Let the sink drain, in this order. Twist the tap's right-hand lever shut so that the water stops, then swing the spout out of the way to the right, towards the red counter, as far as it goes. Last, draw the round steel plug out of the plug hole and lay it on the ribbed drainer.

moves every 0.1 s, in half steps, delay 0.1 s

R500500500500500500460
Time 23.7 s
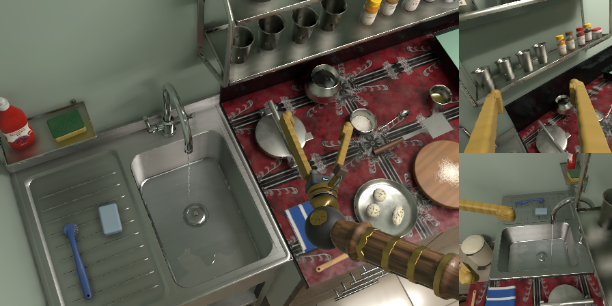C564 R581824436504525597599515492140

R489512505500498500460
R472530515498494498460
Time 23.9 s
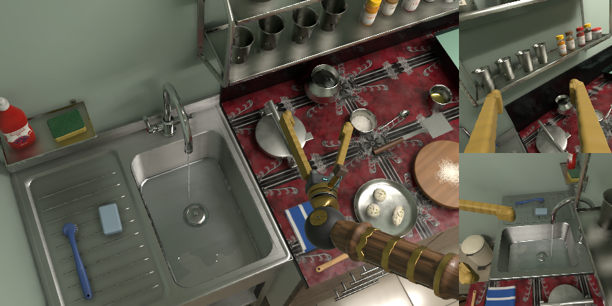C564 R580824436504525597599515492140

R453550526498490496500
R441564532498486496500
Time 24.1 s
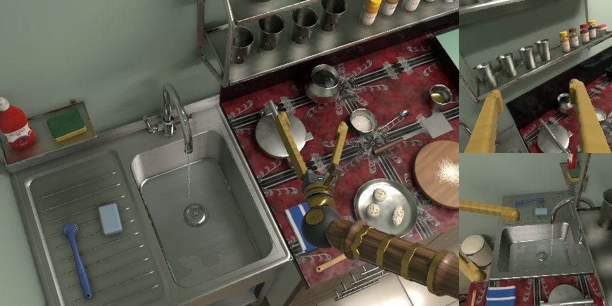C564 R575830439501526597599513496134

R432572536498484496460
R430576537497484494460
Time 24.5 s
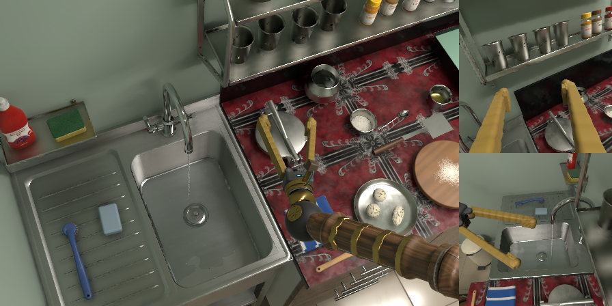C564 R562844446493528596599510504104

R430576537496482496460
R432576538499482494460
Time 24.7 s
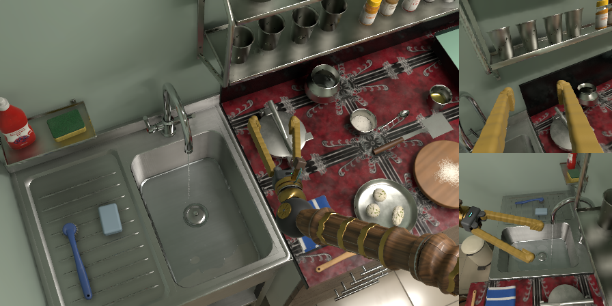C564 R555852450488529595599508510086

R430576536499484494460
R430576536496484496467
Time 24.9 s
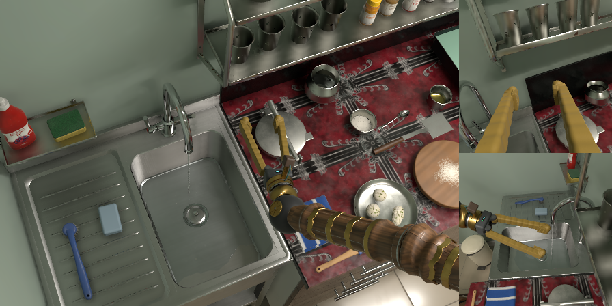C564 R545862454483530594599505516064

R430574537496482496500
R432574538496482496500
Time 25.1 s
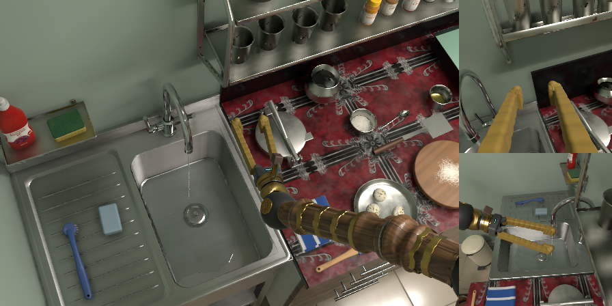C564 R540868457479531593598504520050

R430574536496484496500
R430576536498484496500
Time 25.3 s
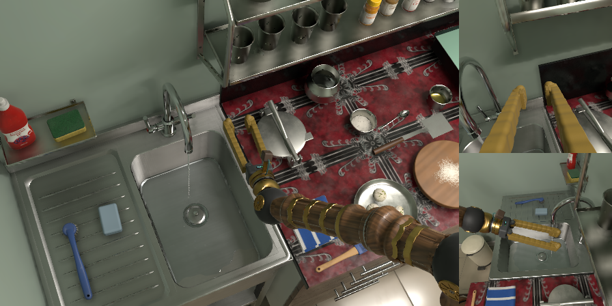C564 R532877461475533591597502526040

R430576537498482496500
R432576538496482496500
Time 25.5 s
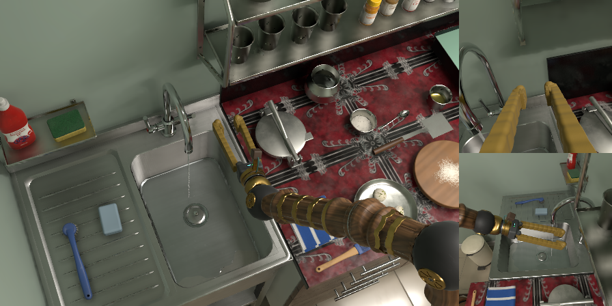C564 R525885465471534589595500531040

R432574538496484496500
R430574536499484494500
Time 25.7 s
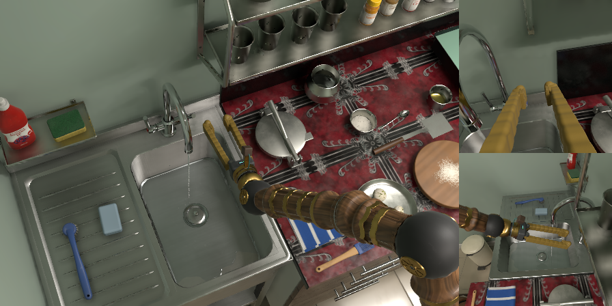C564 R517893469466536587593499536040

R439564530498484496500
R454550524498486498500
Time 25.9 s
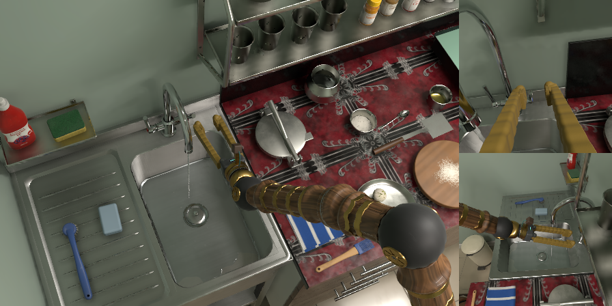C564 R510901473463538585591497541040

R472528515
R489510507500496500500
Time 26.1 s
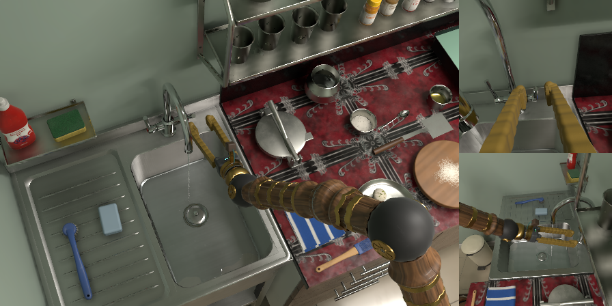C564 R506906475460539583589497545040

hold
hold
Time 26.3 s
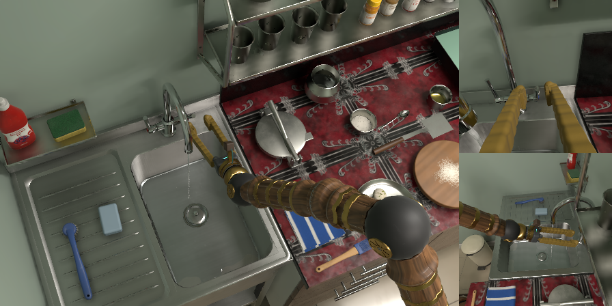C564 R505906476459538583589497545040

R500500502
R495506510
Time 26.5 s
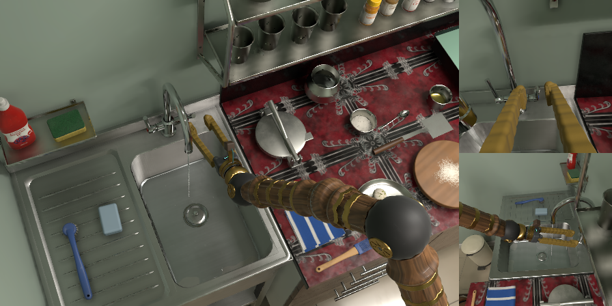C564 R505906476459538583589497546040

R490514521
R485522533
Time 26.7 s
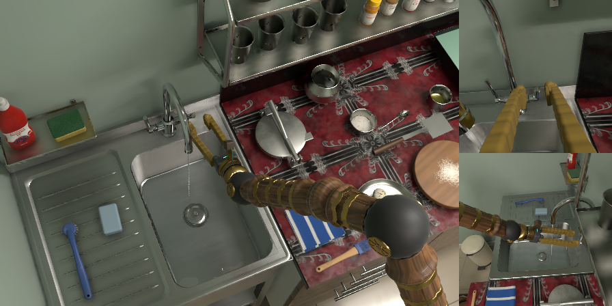C564 R504907477459538583589497546040

R482526538
R480526540
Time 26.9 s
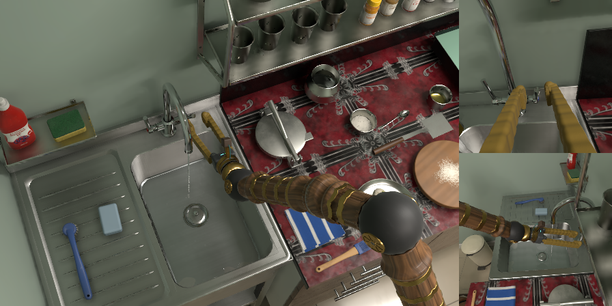C564 R503910481459539583589497546040

R482526540502500500488
R485520533
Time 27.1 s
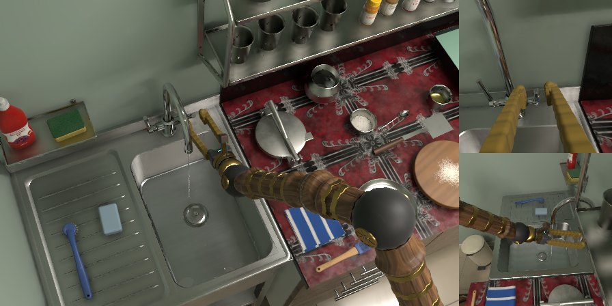C564 R500914487459538583589496546040

R490516523
R495506514
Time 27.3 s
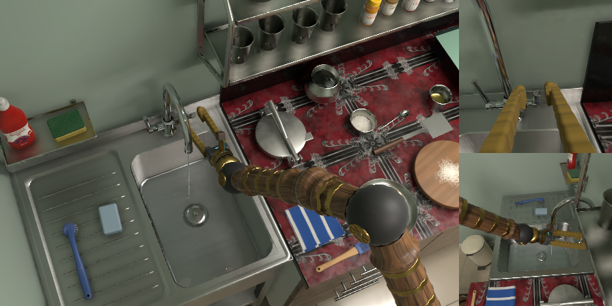C564 R499915489459538583589496546040

hold
hold
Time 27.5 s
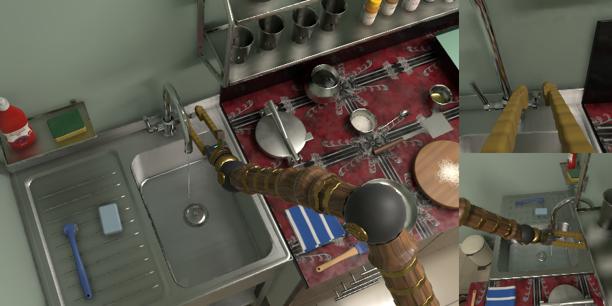C564 R499916490459538583589496546028

R500500500500500500472
hold
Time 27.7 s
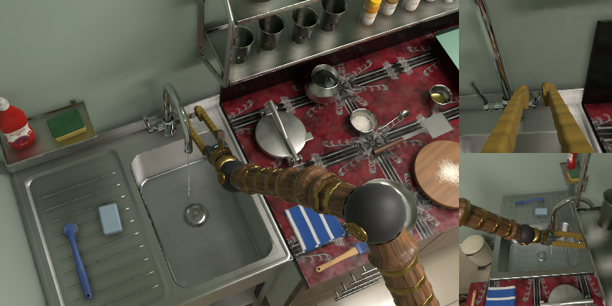C564 R499916490459538583589496546026

hold
hold
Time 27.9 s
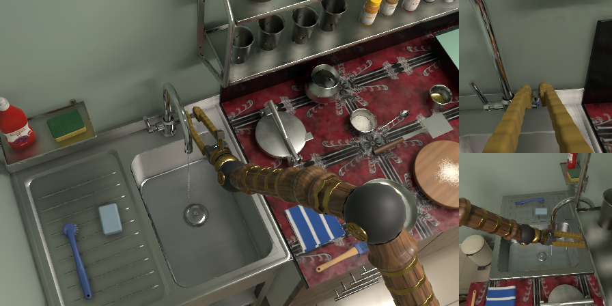C564 R499916490459538583589497546013

R500498498
hold
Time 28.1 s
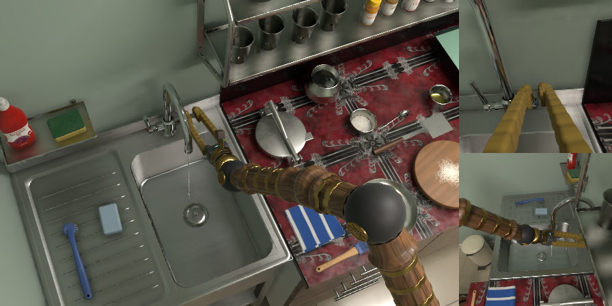C564 R499916490459538583589497546013

hold
hold
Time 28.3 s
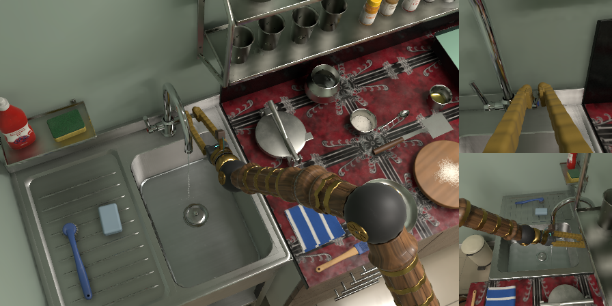C564 R499916490458538583589497546012

hold
hold
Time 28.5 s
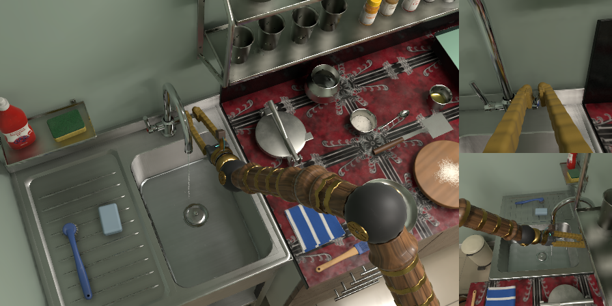C564 R499916490458538582589497546012

R497494508494502495500
R494492516487502493500
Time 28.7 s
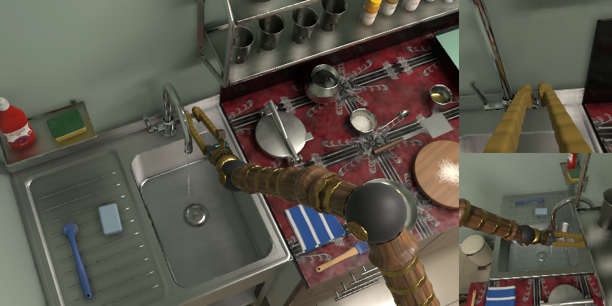C564 R499916490458538582589498546012

R492490521483504492500
R492490523488504495500
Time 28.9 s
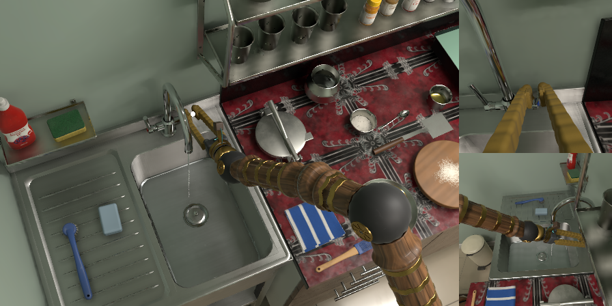C564 R498915492460548578589498546012

R491492527491504493500
R489494527491502493500
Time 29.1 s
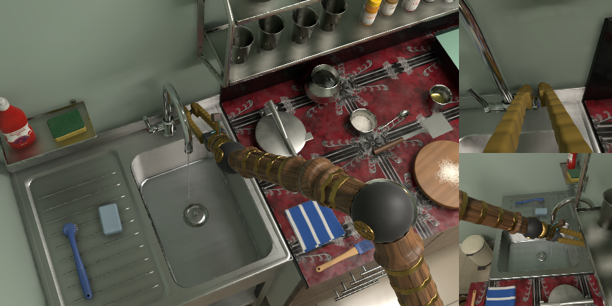C564 R497915493461553575589500546012

R491496529492502495500
R487496529494502495500
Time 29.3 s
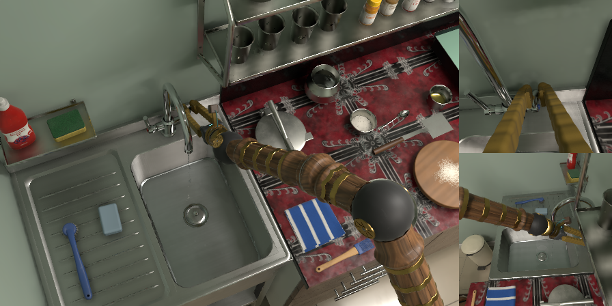C564 R496914496462559572589501546012

R487496529
R487496527502502498521
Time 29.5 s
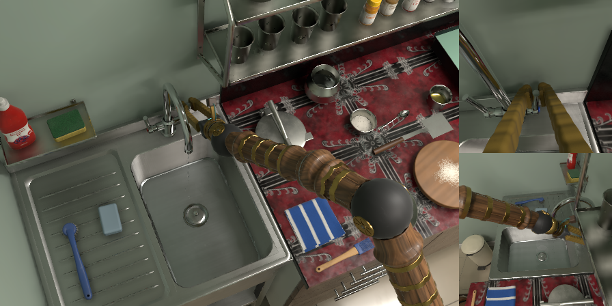C564 R495914498463562569589502546012

R490496519
hold
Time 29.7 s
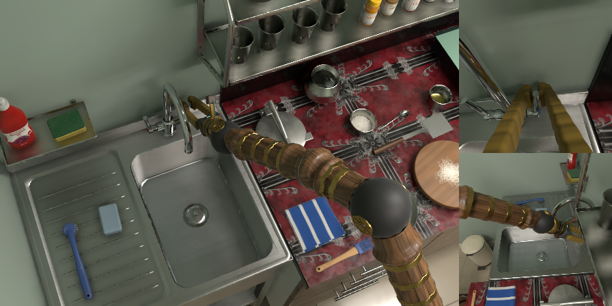C564 R495914499463562569589503545012

R491498511
hold
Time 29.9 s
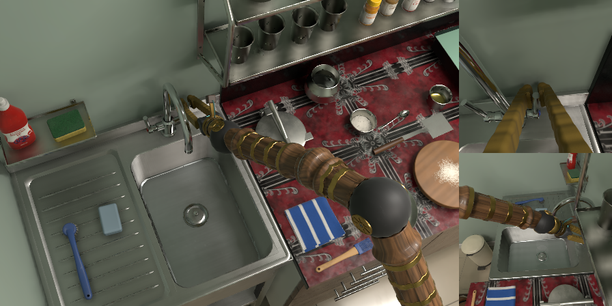C564 R494914500463561570589503545012

hold
hold
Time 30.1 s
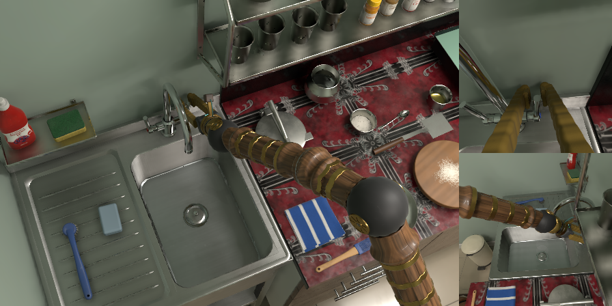C564 R493914501464561570589501545025

hold
hold
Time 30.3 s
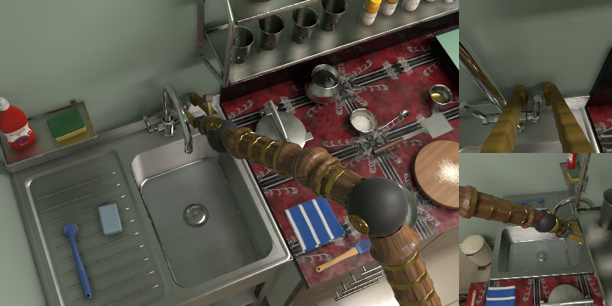C564 R493914501464561571589501545034

hold
R512492477500500500522
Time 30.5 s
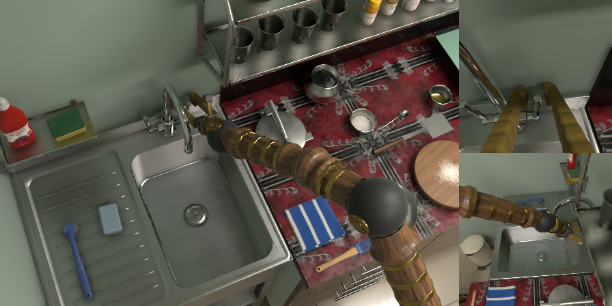C564 R493914501464561571589500545034

R523482452
R533472429
